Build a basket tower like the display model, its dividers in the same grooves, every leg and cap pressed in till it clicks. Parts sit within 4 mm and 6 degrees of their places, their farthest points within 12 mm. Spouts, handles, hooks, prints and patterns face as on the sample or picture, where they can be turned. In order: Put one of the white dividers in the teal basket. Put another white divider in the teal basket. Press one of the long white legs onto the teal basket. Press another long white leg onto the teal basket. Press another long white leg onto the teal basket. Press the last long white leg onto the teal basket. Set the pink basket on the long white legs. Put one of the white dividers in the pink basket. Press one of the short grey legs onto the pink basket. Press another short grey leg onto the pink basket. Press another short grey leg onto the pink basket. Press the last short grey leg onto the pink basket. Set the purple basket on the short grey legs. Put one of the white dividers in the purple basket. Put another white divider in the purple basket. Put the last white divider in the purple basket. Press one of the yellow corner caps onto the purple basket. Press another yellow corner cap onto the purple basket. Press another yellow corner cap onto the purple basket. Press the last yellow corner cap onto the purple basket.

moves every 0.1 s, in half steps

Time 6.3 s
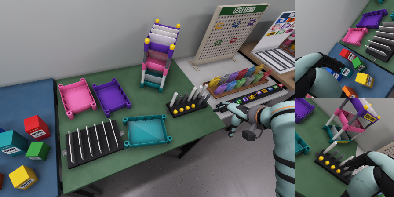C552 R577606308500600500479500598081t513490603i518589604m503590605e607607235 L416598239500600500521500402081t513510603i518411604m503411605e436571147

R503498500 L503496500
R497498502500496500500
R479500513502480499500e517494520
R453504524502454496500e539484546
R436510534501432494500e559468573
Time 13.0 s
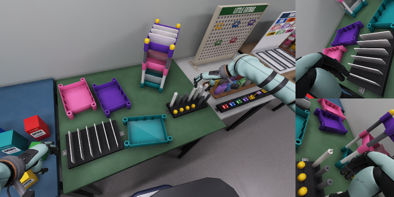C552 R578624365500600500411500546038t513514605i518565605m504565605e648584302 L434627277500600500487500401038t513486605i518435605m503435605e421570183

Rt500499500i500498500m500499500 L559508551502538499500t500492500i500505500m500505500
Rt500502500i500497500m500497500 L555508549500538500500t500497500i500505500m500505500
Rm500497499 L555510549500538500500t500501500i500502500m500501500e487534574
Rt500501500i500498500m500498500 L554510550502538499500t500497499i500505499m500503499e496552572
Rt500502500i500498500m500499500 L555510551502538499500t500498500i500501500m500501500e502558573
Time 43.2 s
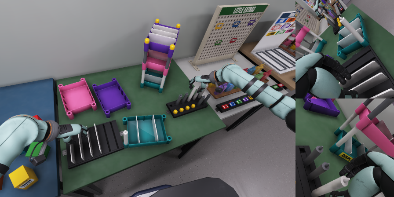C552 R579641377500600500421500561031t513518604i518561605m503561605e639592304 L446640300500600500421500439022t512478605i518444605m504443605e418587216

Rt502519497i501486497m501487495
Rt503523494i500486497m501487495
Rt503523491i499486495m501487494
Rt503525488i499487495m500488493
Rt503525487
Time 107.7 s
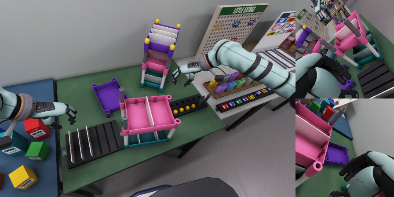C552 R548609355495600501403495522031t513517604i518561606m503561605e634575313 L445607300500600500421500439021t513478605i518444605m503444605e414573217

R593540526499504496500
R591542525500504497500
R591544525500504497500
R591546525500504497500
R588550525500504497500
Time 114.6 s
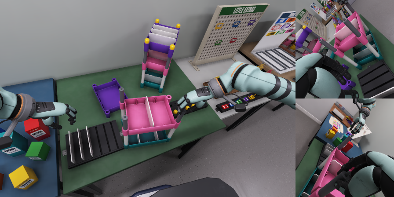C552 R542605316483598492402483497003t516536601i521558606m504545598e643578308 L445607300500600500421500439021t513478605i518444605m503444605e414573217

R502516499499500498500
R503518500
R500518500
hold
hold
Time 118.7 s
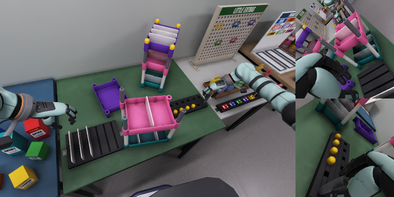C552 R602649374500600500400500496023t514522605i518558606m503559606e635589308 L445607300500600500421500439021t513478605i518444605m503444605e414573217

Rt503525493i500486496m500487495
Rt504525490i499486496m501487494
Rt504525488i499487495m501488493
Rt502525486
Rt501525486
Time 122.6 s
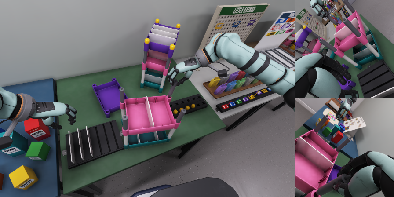C552 R537600346487599496401486495008t517532603i520554605m504552602e628574316 L445607300500600500421500439021t513478605i518444605m503444605e414573217

hold
hold
R499500496504500495500
R495506494506500491500
R496508495504500492500
R500510497
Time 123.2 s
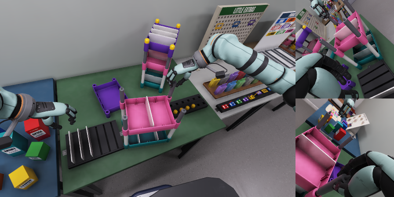C552 R536601345492600499400491495008t517532603i520554605m504552602e627573317 L445607300500600500421500439021t513478605i518444605m503444605e414573217

R503512498
R503514498
R502514499
R502512499
R503512498
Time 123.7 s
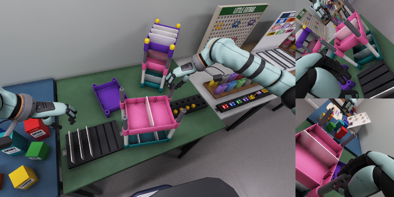C552 R536605345491600499400491495008t517532602i520554605m504552602e627575316 L445607300500600500421500439021t513478605i518444605m503444605e414573217

R503516498
R503518500
R503520500
hold
hold
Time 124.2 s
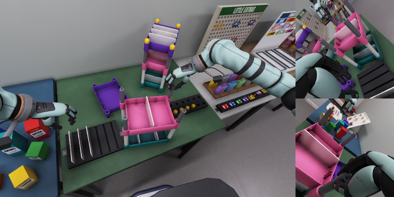C552 R536605345491600500401491495007t517533602i520555605m504552602e627576316 L445607300500600500421500439021t513478605i518444605m503444605e414573217

hold
R502506499t499512495i499492498m500494497 Lt500504500i500495500m500495500
R502496499t500501500i500500501m500499500 L502500503500498500500t500510500i500490500m500490500
R502494499t500499500i500501500m500501500 L509512518500490500500t500513500i500487500m500487500
Rt500499500i500501500m500502500 L518526534502480499500
R502494496t500499500i500502500m500502500 L523536548503472498500
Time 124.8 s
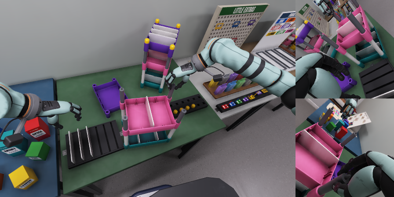C552 R536605345492600499400492495011t518531602i521557605m504553602e627575316 L446611304501600500426501433044t513489605i518432605m503432606e414576219

R502490496t500498500i500503500m500503500 L527542557503466498500
R503472498t498490501i499506500m500508502 L528542559504464499500
R504450499500502500500t496487501i498504499m500509502 L527540557504464499500
R514432505500508500500t496489502i498501500m500506503 L526538555504462499500
R527424510500516497500t497494501m500502501 L527538554506462498500e530552540
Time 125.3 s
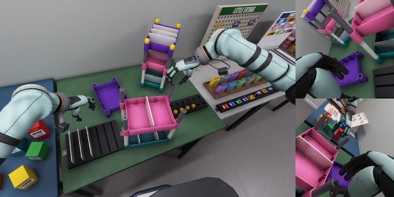C552 R537595346492600500400492498030t515520604i519562605m504562604e628569317 L452623321502600503452503412048t513491605i518430605m503430606e419587230

R553438518499522496500m499499501 L527538554506462498500
R574458530499528496500i499500500 L526540553504462499500
R586474536499530496500t499500500 L525542551506464501500
R590486538499530496500 L525546551506462501500
R590494538499530496500 L524550549506462501500
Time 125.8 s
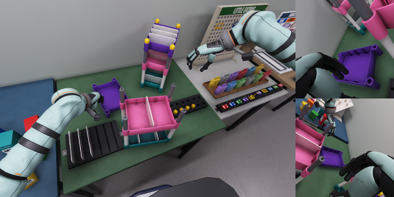C552 R556585355496600501403496524031t513518604i518561605m503561605e640560312 L459635336501600507485507401048t513491605i518430605m503430606e429600241

R586498536499530496500 L521556546506464501500
R576496533499526496500 L517562537506466501500
R566494529499520496500 L514562527503470500500
R549492519499514496500 L508552514503480500500
R533492511500510497500 L502538503503488500500
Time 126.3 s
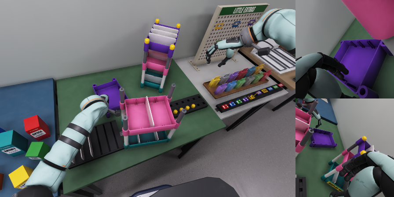C552 R576585364500600500410500544031t513518604i518561605m503561605e649556307 L463651345499600510513510401048t513491605i518430605m503430606e442612247

R516494505 L499522498
hold
hold
hold
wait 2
R498496497
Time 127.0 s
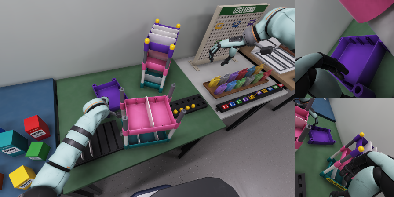C552 R578584365500600500411500546031t513518604i518561605m503561605e650556306 L463654345499599510515510402048t513491605i518430605m503430606e443613247

R496496495
hold
hold
hold
L500502497
L500510497
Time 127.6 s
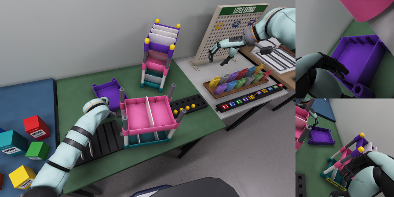C552 R578584365500600500411500546031t513518604i518561605m503561605e650556306 L463654345499599510515510402048t513491605i518430605m503430606e444613247

L500522497
L500530497
L500530497
L500526497
L500520497
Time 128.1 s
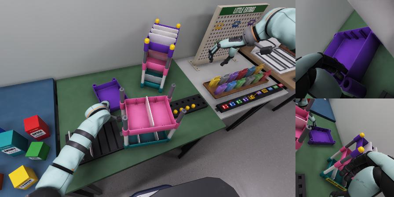C552 R578584365500600500411500546031t513518604i518561605m503561605e650556306 L463662345499599510515510402048t513491605i518430605m503430606e446615246

L499512498
L499504498
hold
hold
Lt502487500i500511500m500512500
Lt502482500i501508501m499509502
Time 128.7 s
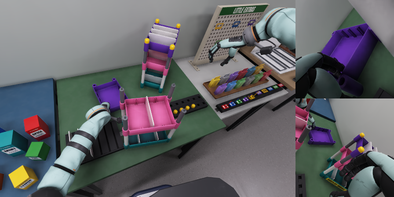C552 R578584365500600500411500546031t513518604i518561605m503561605e650556306 L463664345499599510515510402045t513489605i518432605m503432606e446616246

Lt503472495i501516498m500515496
Lt504472492i500516496m501515494
Lt504472489i499516496m501515494
Lt503472488i499516496m501514493
Lm500514493
Lt502472487
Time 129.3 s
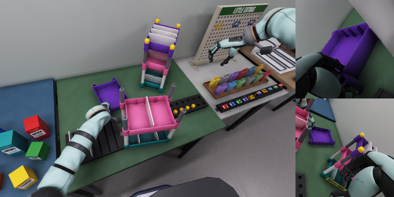C552 R578584365500600500411500546031t513518604i518561605m503561605e650556306 L463664345499599510515510402019t516474604i520440606m503446603e446616246

hold
hold
L500468497
L500436497
L499414498
L500398500
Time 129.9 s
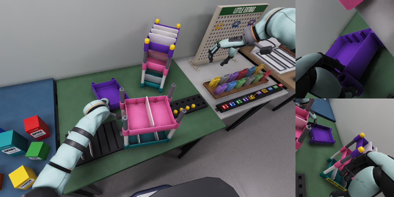C552 R578584365500600500411500546031t513518604i518561605m503561605e650556306 L463654345499600509515510402019t516473604i520438606m503445603e444613247

L500388500
L502384499
L502384499
L502388499
L500400497504512499500
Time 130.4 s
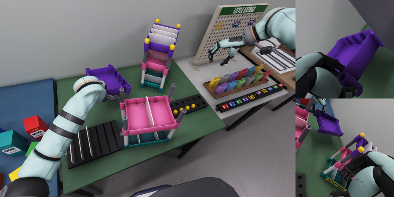C552 R578584365500600500411500546031t513518604i518561605m503561605e650556306 L463627345499600509515509402019t516473604i520438606m503445604e438605253

L500414497504526499500
L500424497504532499500
L500430497506536498500
L500434497506538498500
L503438498505538496500
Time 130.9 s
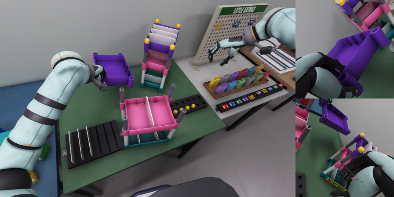C552 R578584365500600500411500546031t513518604i518561605m503561605e650556306 L463606345502599510485511402019t516473604i519438606m503445604e432594255

L505440496505536496500
L506444495503536498500
L506444495503536498500
L506444495505536496500
L508446494505536496500
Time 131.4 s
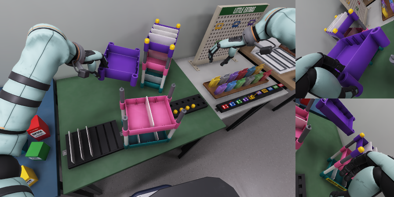C552 R578584365500600500411500546031t513518604i518561605m503561605e650556306 L464593344507599509455512411019t516473604i519438606m503445604e430585259

L508448494505536496500
L510448493504538495500
L511448492502536496500
L513450491502536496500
L514450492504536495500
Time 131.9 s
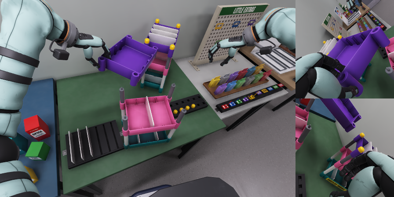C552 R578584365500600500411500546031t513518604i518561605m503561605e650556306 L467579343512599507425514435019t517473604i519438606m503445604e431576266

L518450491504536495500
L519452489502536496500
L522454486502536496500
L527458486501536494500
L534468482499536496500
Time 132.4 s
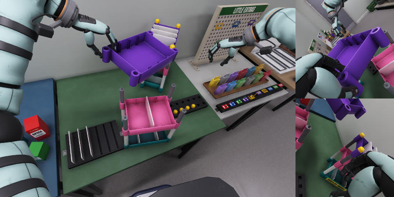C552 R578584365500600500411500546031t513518604i518561605m503561605e650556306 L473567340516599502408516465019t517473604i519438606m503445604e435567273

L540482480499536496500
L539504482501536494500
L533526484501536494500
L524542485499536496500
L516548488499536496500
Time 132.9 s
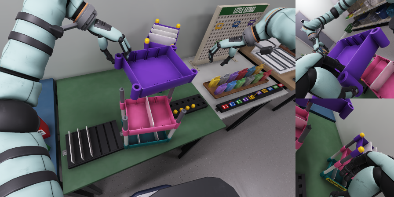C552 R578584365500600500411500546031t513518604i518561605m503561605e650556306 L483572336517598496401517499019t517473604i519438606m503445604e441567278

L508548494498534494500
L505544496498528494500e527520517
L502538496498518497500
L502530496499508498500
L502514496
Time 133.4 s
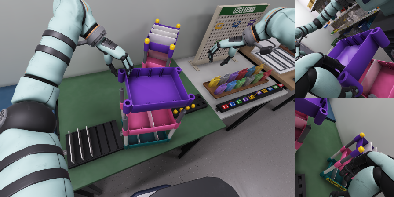C552 R578584365500600500411500546031t513518604i518561605m503561605e650556306 L484585336517598490404518520019t517473604i519438606m503445604e445572281

L499500496
hold
L498494497499500496500
hold
hold
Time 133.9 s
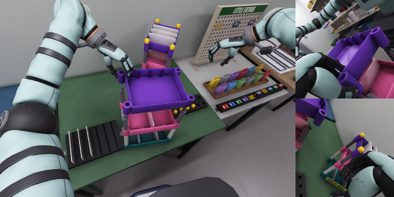C552 R578584365500600500411500546031t513518604i518561605m503561605e650556306 L484585336517598491404519520019t517473604i519438606m503445604e445573281

L500494497499500496500
hold
R499498496 L501496494
Re496494501 L499498496e507494500
R500498497e494488499 Le512488499
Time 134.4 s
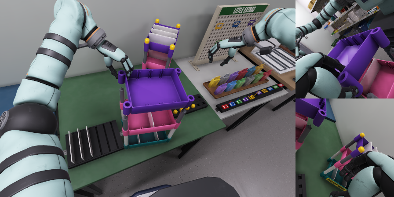C552 R578584365500600500411500546031t513518604i518561605m503561605e650556306 L484585336518598491404519520019t517473604i519438606m503445604e445573280

R500498497500500500500e494486499 Le515482497
Re493486498 Le515482497
Re493484498 Le515480497
R499498498e493486498 L500496497e515482497
R499496498e494488499 L500496497e513482498
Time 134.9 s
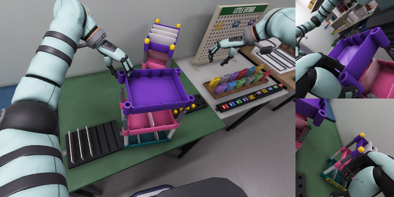C552 R578584365500600500411500546031t513518604i518561605m503561605e650551304 L484585336518598491404519520019t517473604i519438606m503445604e448568279

Re494490499 L500492497e512484499
Le510492500
hold
L499496496
hold
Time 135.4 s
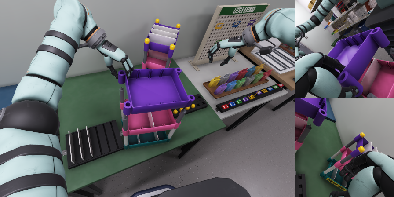C552 R578584365500600500411500546031t513518604i518561605m503561605e650549304 L484586336518598491404519520019t517473604i519438606m503445604e450566278

hold
hold
L498504497494502492500
L496518495491506487500
L496520495491506487500
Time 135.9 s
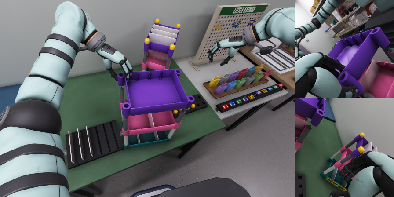C552 R578584365500600500411500546031t513518604i518561605m503561605e650549304 L484589336522597486406525522019t517473604i519438606m503445604e451567279

L498516497492506489500
hold
L499498496
hold
hold
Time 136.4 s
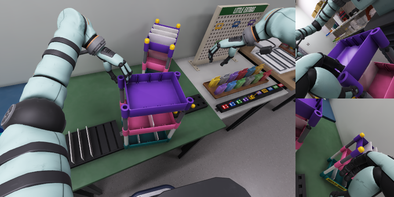C552 R578584365500600500411500546031t513518604i518561605m503561605e650549304 L484591336524596483407528523019t517473604i519438606m503445604e452567279

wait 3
L499494496
hold
hold
L501498494499502496500
L502500496498504497500
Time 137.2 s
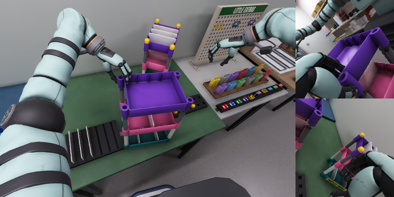C552 R578584365500600500411500546031t513518604i518561605m503561605e650549304 L484591335524596483407528524019t517473604i519438606m503445604e452567279

L500504497
L500504497
L501506494
L501508494
L499508496
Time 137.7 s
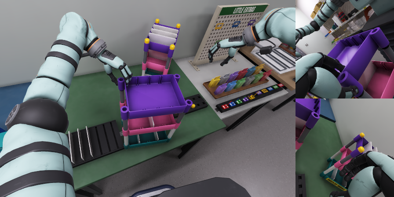C552 R578584365500600500411500546031t513518604i518561605m503561605e650549304 L484594336524595482407528524019t517473604i519437606m503445603e453567280

L499506496
L499502496
hold
hold
hold
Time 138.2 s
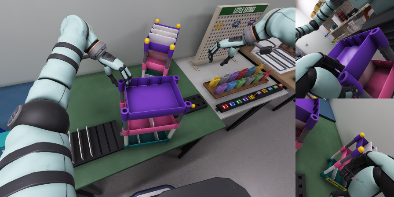C552 R578584365500600500411500546031t513518604i518561605m503561605e650549304 L484596336524595482407528525019t517473604i519437606m503445603e454568280

L501496494500500500500t500479492i500514497m501511495
L501494494t500493498i500505500m500504499
Lt500501500i500499500m500499500
L500494497500500497500t500501500i500499500
Lt500501500i500498500m500498500
Lt500502500i500498500m500498500
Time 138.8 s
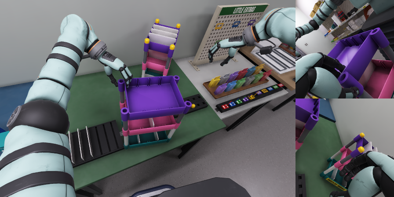C552 R578584365500600500411500546031t513518604i518561605m503561605e650549304 L484595335523596483407527525023t517475604i519435607m503443604e453568280

Lt499507500i500495499m500494500
Lt497516500i499491498m500486500
Lt497515500i499493499m500486501
Li499498500m500492501
Lt498504500i499502500
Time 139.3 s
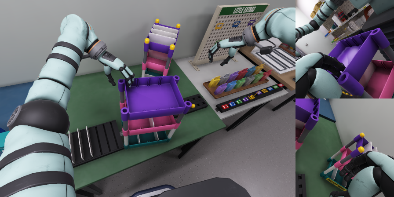C552 R578584365500600500411500546031t513518604i518561605m503561605e650549304 L484595335524596483407528525049t514490604i518427605m503429605e453568280

L499492496t498494500m501503500
L499472496t499488500i500507500m501509500
L496450495500498500500t499488500i500512500m500512500
L485442483501494502500t500496500i500512500m500511500
L469442471504488505500t500497500i500505500m500505500e456494473
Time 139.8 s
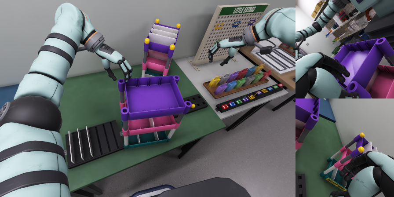C552 R578584365500600500411500546031t513518604i518561605m503561605e650549304 L483586334523596484406527523028t513480604i518439606m503440605e449565279

L446456453505480506500t500502500i500501500m501500500e439512451
L427474437506476508500t500496499i500503499m500500499e426522430
L420496432504474509500t500499500i500503500m500502500
L423518432504472509500i500502500m500501500
L430540438504470512500t500496500i500503500m500502500
